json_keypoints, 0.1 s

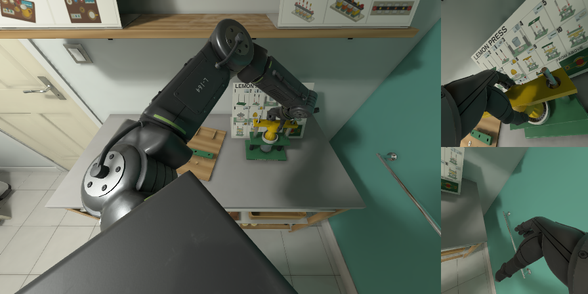R 520 -230 406, 0 0 -100, 100 0 0, 81, tips 13 -10 103, 18 89 104, 3 90 105, -11 90 102, -24 88 86. L 609 254 201, -1 0 -100, -43 -91 1, 54, tips 12 -6 105, 20 -72 105, 5 -73 105, -8 -36 47, -18 -35 43. Base. Head 48 52. Camera 105 55 661, 41 46 -79, 74 -67 0
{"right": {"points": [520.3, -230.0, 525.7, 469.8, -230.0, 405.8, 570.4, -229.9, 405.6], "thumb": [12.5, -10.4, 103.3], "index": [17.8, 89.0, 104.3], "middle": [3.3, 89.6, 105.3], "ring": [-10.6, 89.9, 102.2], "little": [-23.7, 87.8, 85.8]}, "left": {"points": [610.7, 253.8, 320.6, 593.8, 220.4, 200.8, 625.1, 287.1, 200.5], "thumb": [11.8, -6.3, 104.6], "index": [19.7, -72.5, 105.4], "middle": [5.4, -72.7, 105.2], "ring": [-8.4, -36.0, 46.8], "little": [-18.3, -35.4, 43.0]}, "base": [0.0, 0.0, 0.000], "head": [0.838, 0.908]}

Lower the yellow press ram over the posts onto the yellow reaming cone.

{"right": {"points": [520.2, -230.1, 525.7, 469.7, -230.2, 405.8, 570.3, -230.2, 405.6]}, "left": {"points": [610.5, 253.3, 318.0, 596.7, 226.4, 198.1, 621.9, 279.9, 197.8], "thumb": [13.3, -33.2, 100.6], "index": [18.9, -58.2, 104.0], "middle": [5.3, -58.9, 102.4], "ring": [-8.5, -35.4, 47.2], "little": [-17.8, -35.0, 43.0]}}
